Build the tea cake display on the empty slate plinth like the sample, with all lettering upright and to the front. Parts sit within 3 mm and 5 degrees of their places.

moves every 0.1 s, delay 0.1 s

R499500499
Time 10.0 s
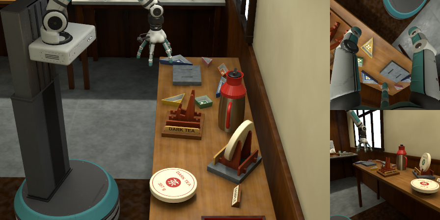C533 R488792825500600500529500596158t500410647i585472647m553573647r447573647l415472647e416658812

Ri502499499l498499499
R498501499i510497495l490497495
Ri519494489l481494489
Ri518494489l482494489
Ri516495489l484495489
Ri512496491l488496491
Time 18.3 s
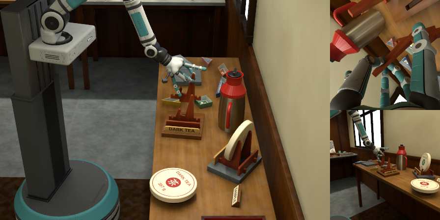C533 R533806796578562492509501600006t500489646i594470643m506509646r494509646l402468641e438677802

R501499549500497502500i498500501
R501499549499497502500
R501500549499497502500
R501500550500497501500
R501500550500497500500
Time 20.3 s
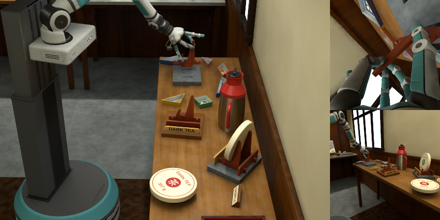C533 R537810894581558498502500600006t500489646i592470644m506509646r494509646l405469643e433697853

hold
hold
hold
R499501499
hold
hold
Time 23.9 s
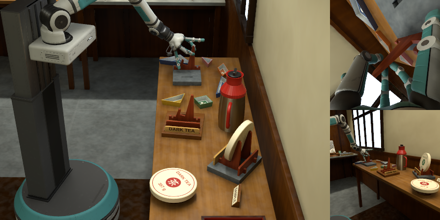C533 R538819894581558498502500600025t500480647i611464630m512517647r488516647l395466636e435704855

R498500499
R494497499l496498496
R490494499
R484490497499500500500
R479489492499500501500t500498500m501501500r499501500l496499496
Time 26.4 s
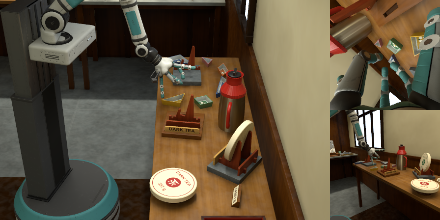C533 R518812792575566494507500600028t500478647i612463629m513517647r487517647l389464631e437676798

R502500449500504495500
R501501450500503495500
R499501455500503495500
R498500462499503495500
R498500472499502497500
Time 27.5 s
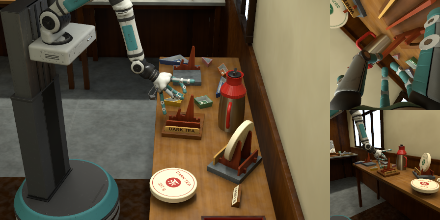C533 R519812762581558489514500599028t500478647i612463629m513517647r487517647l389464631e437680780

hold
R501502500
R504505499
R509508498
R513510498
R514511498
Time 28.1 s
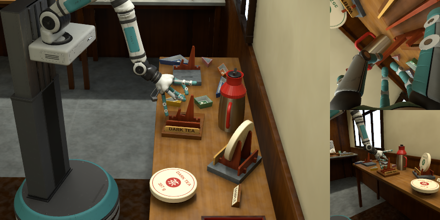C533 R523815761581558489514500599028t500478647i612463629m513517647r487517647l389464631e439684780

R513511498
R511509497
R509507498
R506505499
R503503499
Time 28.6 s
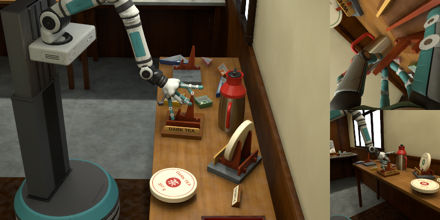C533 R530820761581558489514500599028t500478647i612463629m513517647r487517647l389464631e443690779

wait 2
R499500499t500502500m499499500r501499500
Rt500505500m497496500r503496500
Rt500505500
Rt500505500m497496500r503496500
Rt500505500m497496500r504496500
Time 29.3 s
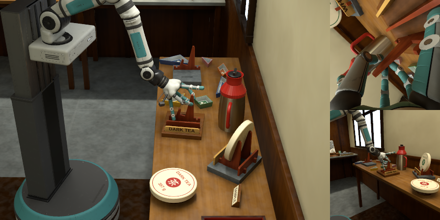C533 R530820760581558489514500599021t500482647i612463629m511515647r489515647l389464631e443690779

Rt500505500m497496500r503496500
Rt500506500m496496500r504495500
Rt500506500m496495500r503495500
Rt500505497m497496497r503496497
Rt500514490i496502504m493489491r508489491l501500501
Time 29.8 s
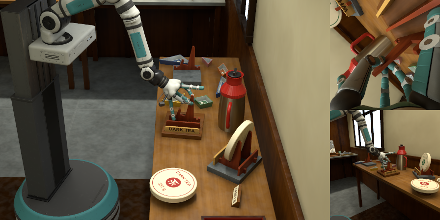C533 R530820761581558489514500599010t500488648i612463629m508511648r492511648l389464631e443690779

Rt500522483i494502505m488483485r512483485l504501503
Rt500524482i494502505m487482485r513481485l507502506
Ri494502505m488482486l506502505
Ri494502505l506502505
Ri494502505l506502504
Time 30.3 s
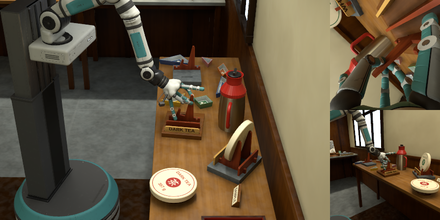C533 R530820761581558489514500599006t500490646i606466635m506510646r494509646l395466636e443690779

Ri494502504l505502503
Ri495502503l503501502
Rl505502503
R499498500i495501503l506502504
R499495500i494502503m489482486r511481485l505502503
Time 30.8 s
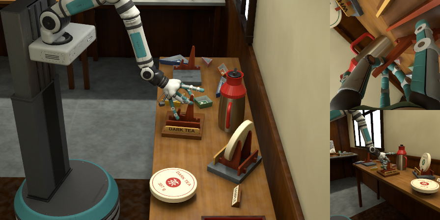C533 R530820761581558489514500599006t500490646i598469641m506510646r494509646l402468641e443690779

R499491499
R499487500
R499482503i496501502l502500501
R499479507
R500481516500499501500
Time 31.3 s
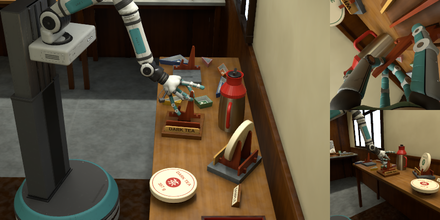C533 R530814761581558489514500599006t500490646i591470644m506509646r494509646l406470643e440685781

R501485527500499502500
R503490538500498503500
R502496546501497503500
R502499549501498503500
R502499550500498502500
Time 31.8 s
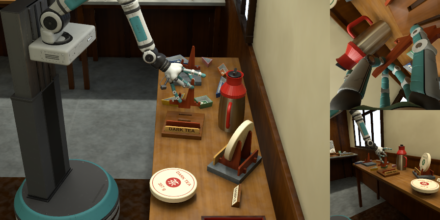C533 R531807781578561492511500599006t500490646i589471645m506509646r494509646l407470644e438677795

R502499550499497502500
R502500550500497502500
R503499550500497501500
R502500550500497501500
R501500550500497500500
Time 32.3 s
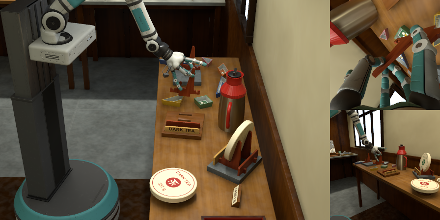C533 R534806810577564495506501600006t500490646i589471645m506509646r494509646l407470644e437677810

R502499550
R502499550500498499500
R502500550500498499500
R502500550500499498500m490481486r510481485l501501500
R502499550500499497500
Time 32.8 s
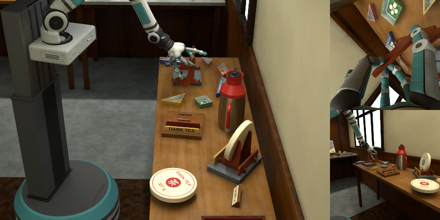C533 R535806838578563497503502600006t500490646i589471645m506509646r494509646l408470644e437680826

R502499550500499497500
R501500549501499497500l502501501
R500503544501499497500
R500506537501500498500
R500509526501500498500
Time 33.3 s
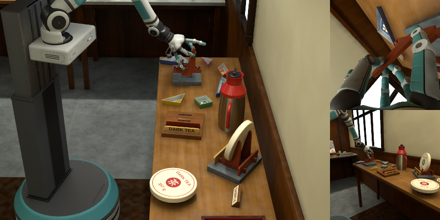C533 R537807865581559498502501600006t500489646i589471645m507509646r494509646l410471645e435687840

R499510516
R498509507501500499500
R498507501
hold
R499501499
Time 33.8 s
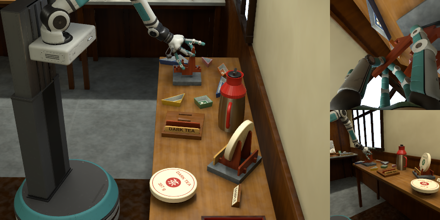C533 R537812872582558499502500600006t500489646i589471645m507509646r494509646l411471645e436692843

hold
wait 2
R499501499r509480486
R500502499500500501500
R500503500500500502500
R500505500
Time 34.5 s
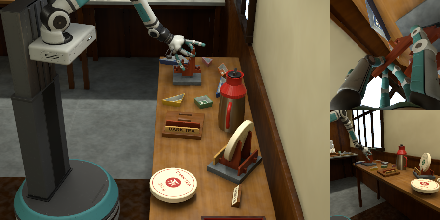C533 R537812872581559499502500600006t500489646i589471645m507509646r494509646l411471645e437692843

R499506499500500501500
R499507499
R499507499
R499507499
R499507499
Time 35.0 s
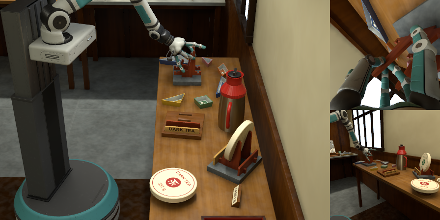C533 R538816872580560499502500600006t500489646i589471645m507509646r494509646l411471645e438695844

R498508499
R498507499
R499504500
R499501500
Rm491481486
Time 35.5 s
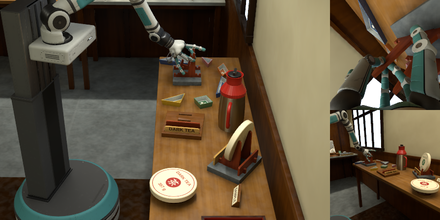C533 R538819872580559499502500600008t500488646i589471645m507510646r493510647l411471645e439697844

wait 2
Rt500512493m495490494r505489494
Rt500501500m500500501r501500500
Rt500499500m500501500r500501500
Rm501500499
Rt500500499m501500499r500500499
R499501499t500500499m501500499r499500499
Rt500496499i502500499m503504499r497504499l498499499
Rt500492500i512496493m505506500r495506500l488496493
Ri513496492l487496492
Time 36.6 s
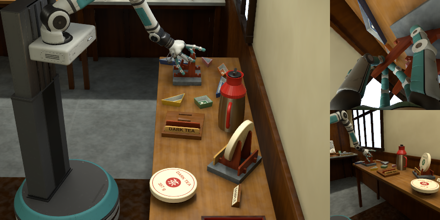C533 R538819872580560499502500600012t500486646i589471645m508512646r492511646l410471645e439697844

Rt500496501i513496492m502503501l487496492
Ri512496491l488496491
Ri510497492l490497492
Ri508497493l492497494
Ri505498496
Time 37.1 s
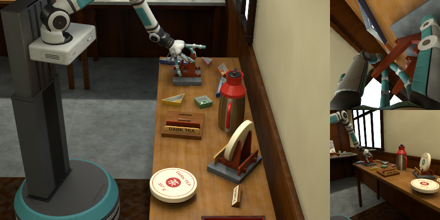C533 R538819872580560499502500600026t500479647i609465633m512517646r488517646l391465632e439697844

Rl498499498
R497498499
R493496499l499500499
R487492499l497499497
R481490497500500501500
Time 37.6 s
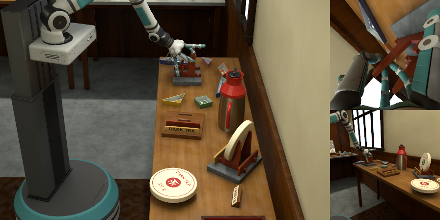C533 R536818872580560499502500600026t500479647i612463629m512517646r488517646l390464631e437694844

R475490492500499503500
R469492486500498505500
R467497478500497508500
R466502470500496511500
R468506464501497513500
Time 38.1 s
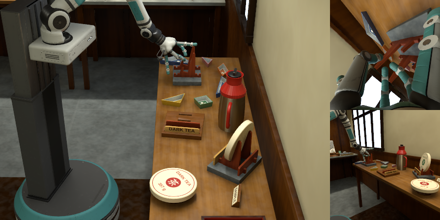C533 R520814864574567502498500600026t500479647i612463630m512517646r488517646l388464630e432681838

R470507462502498513500
R473507463501498512500
R476507466501499511500
R482506473501500509500
R488503481500501506500
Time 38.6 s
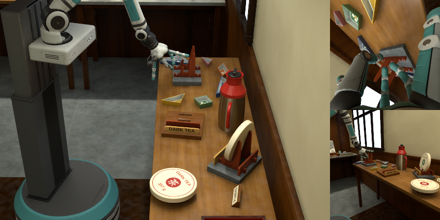C533 R505818845557582506495496600026t500479647i612463630m512517646r488517646l388464630e431674826

R493502489
R497501495500500501500
hold
hold
hold
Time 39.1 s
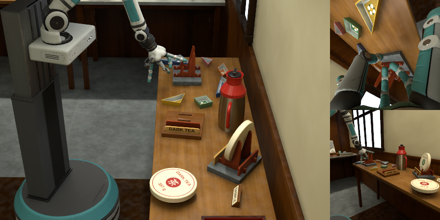C533 R503819841553584506495496600026t500479647i612463630m512517646r488517646l388464630e431673824

B502500500
B509499500
R499501499 B519498500
B528496500
B536495500
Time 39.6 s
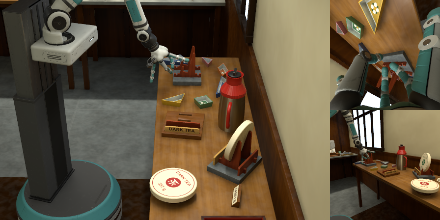C533 R509818839554584506495496600026t500479647i612463630m512517646r488517646l388464630e438673821

B541495500
B544495500
B545494500
B544494500
B540495500
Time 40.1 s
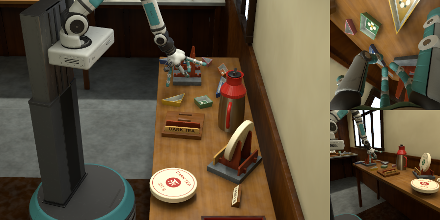C533 R532819828553584506495496600026t500479647i612463630m512517646r488517646l388464630e460673811

B534496500
B527497500
B518498500
B509499500
hold
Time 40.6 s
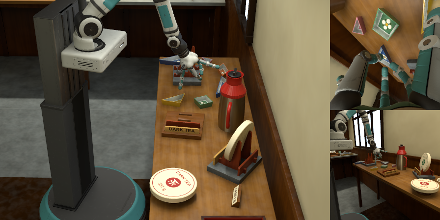C533 R544819823553584506495496600026t500479647i612463630m512517646r488517646l388464630e472673806

hold
hold
hold
R498502493500500501500
R496503486500501503500
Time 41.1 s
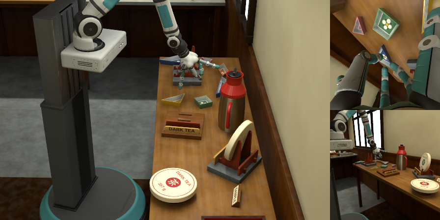C533 R544819822553585506495496600026t500479647i612463630m512517646r488517646l388464630e472673806

R493504477501502505500
R491505468501502508500
R488507459500503510500
R487508455500504510500
R487507459499504509500
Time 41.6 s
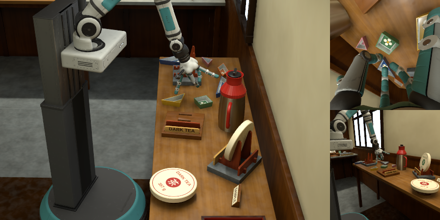C533 R539822807541591504500495600026t500479647i612463630m512517646r488517646l388464630e473672798

R489507464499503508500
R490507467499502508500
R489507467499503507500
R489507467498503507500
R489507466497503507500
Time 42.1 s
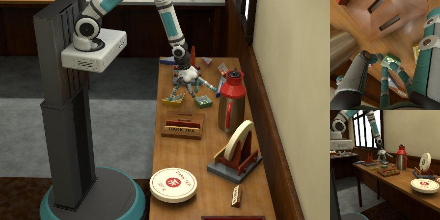C533 R534825788527596501507497600026t500479647i612463630m512517646r488517646l388464630e475672787

R488507461496503508500
R487507456496503510500
R487508453495504511500
R486509453494503510500
R487507458494503509500
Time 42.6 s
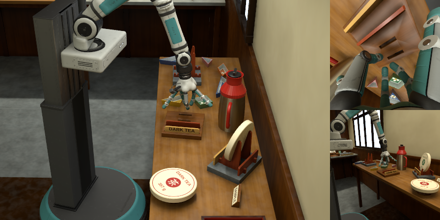C533 R526829764509599493512506599026t500479647i612463630m512517646r488517646l388464630e477675776

R489506464494502508500
R492505474495501506500
R495503483497501504500
R496502492
hold
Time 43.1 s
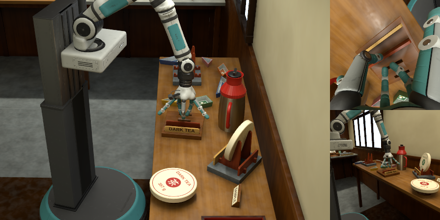C533 R522832749497599485514515598026t500479647i612463630m512517646r488517646l388464630e479679769

hold
hold
hold
R499504499499500500500
R499509499
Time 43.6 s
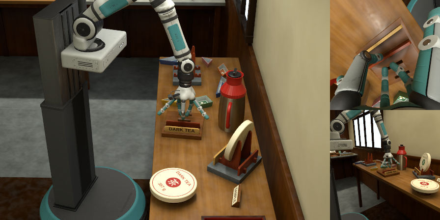C533 R522832749497599484514516598026t500479647i612463630m512517646r488517646l388464630e479680769

R499516500
R499520500
R499521500
R499518499
R498512499
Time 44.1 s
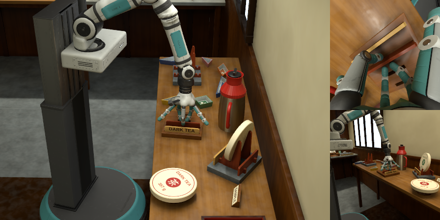C533 R522841749497599484514517598026t500479647i612463630m512517646r488517646l388464630e483686768

R498507499
hold
R499501500
R499501500t500502500m500499501r500500501l499500499
Rt500505500m498497501r502497501
Rt500505500m498496501
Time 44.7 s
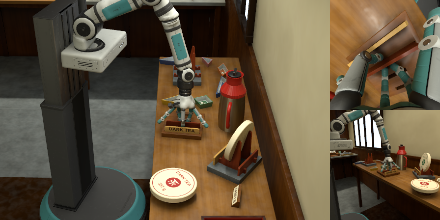C533 R522844749497599484514516598023t500481647i612463630m511516647r488516647l389464631e485689768

Rt500506500m497496500r503496500
Rt500505500m496495500r504495500l498499498
Rt500505500m496495500
Rt500506500m496495500r503496500
Rt500501499m499499499r504495499
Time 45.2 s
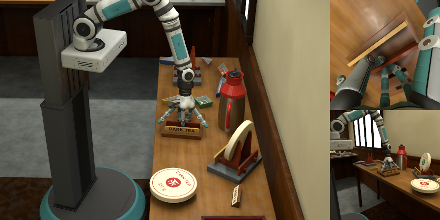C533 R522844749497599484514516598009t500488648i612463630m507510648r492510647l388464630e485689768

Rr504495499
Rt500511493i499501501m494491494r506493494l501500500
Rt500522487i496501503m488485489r509487489l503501503
Rt500528481i494502505m485480484r513482484l506502505
Rt500526482i494502505l506502505
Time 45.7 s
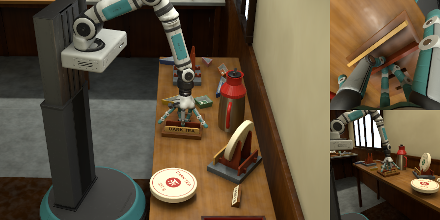C533 R522844749497599484514516598005t500490646i609465632m506509646r494509646l392465634e485689768

Rt500524483i494502505l506502505
Ri494502505m487479484l506502505
Ri494502504l505502504
Ri494502504l503501502
Ri494502504
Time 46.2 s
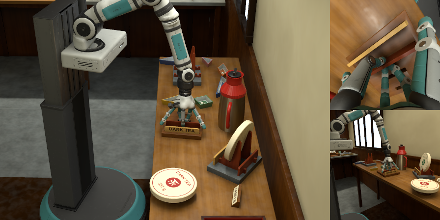C533 R522844749497599484514516598004t500491646i601467639m506508647r494509646l399467639e485689768

R499498499i493502504
R499496499
R499491499
R499486500499501500500i496501502m487479483r512481485
R500481503
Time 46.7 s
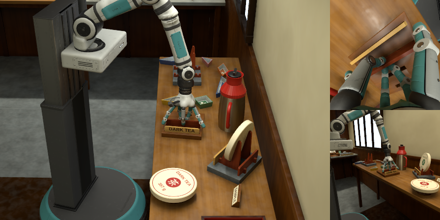C533 R522841749497599484514517598004t500491646i593469643m506508647r494509646l403469642e484687768

R501479507500502500500i496501502
R504480517501505500500
R507483527502508500500
R510486537502511500500
R513488544502513500500
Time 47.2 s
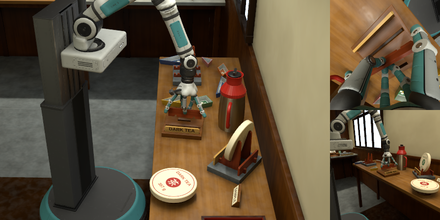C533 R525829761495599485526515595004t500491646i589471645m506508647r494508646l403469642e480679776

R514487547503514500500
R515485547503514499500m487478482
R515483545502514498500
R516481544502514498500
R516480544502514498500
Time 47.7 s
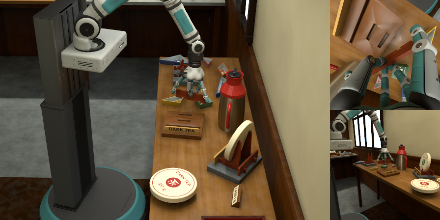C533 R534820788494599490551511585004t500491646i589471645m506508647r494508646l403469642e478676789

R516479544502514498500
R516479544502514498500
R515479544502515498500
R514479544502515499500t500523484m488477482
R514479544502515499500
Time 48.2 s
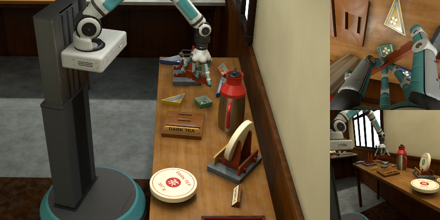C533 R544808813495600494574507567004t500490646i589471645m506508647r494508646l403469642e475675800

R513480545502515499500
R512482546502516499500
R510484548502516500500
R509487549502516501500
R507491549502516501500
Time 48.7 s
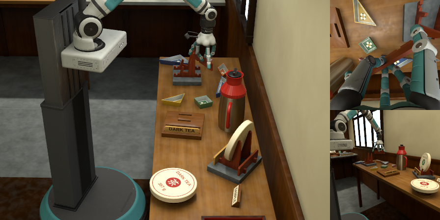C533 R551798840494600499591506542004t500490646i589471645m506508646r494508646l403469642e476679810

R504495550501516501500
R501499551500516502500
R499504551500516503500
R496510549500515503500r511482486
R493515545499513502500
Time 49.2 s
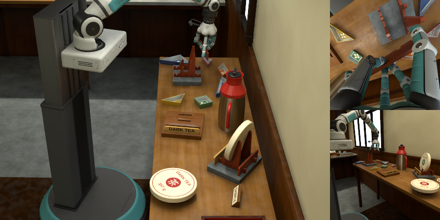C533 R552799869489599501599510512004t500490646i589471645m506508646r494508646l403469642e478692823

R492521537499511502500m488476481
R492527527499508502500
R493533516500505501500
R495536508
R496536503
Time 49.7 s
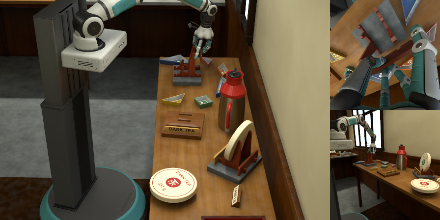C533 R548815882487599500599513499004t500490646i589471645m506508646r494508646l403469642e481707832

R496534500500500500500
R496529499
R496522499
R496514499
R497508499
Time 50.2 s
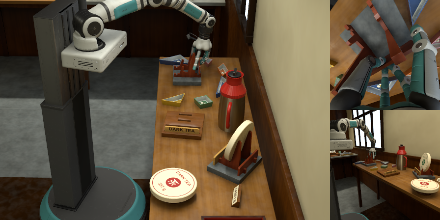C533 R547829883486599500599514499004t500490647i589471645m506508646r494508646l403468642e482716833

R498504499
hold
Rt500523484m488476480r510481486
hold
hold
hold
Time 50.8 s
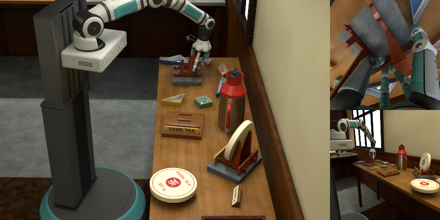C533 R547830883486599500599514499004t500490647i589471645m506508646r494508646l403468642e482716834

hold
hold
R498500499
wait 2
R498501499500501500500
R498502499
R498504499501501499500
R498506499501501499500m489475480r510482486
R498508498
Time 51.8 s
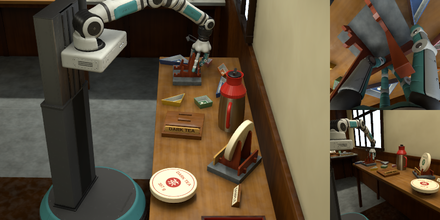C533 R546832883487599501599513498004t500490647i589471645m506508646r494508646l403468642e482716833

R499508499
R499507499
R498506500
R498506500
R499506499
